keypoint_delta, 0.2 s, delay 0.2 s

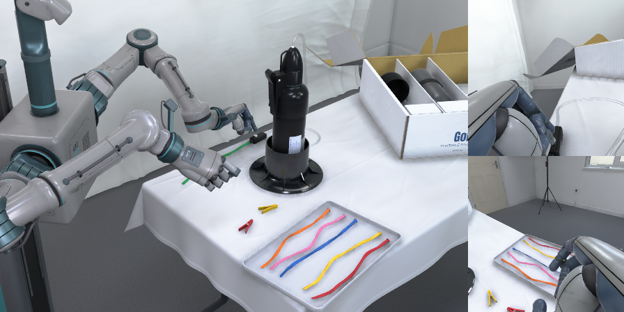R -28 802 1238, 29 79 54, 88 0 -48, 23, tips 17 19 106, 17 78 106, 6 37 87, -9 32 79, -18 32 70. L 64 963 1723, 63 77 14, -25 36 -90, 0, tips 21 -45 80, 18 -50 119, 6 -37 87, -8 -32 78, -20 -33 72. Camera 1007, 0 52 85, 100 -1 0

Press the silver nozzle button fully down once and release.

R500500500496500502504500498t500500500i500500500m500500500r500499499l500500501 L500510500t499500500i500500500m500500500r500500500l500500500
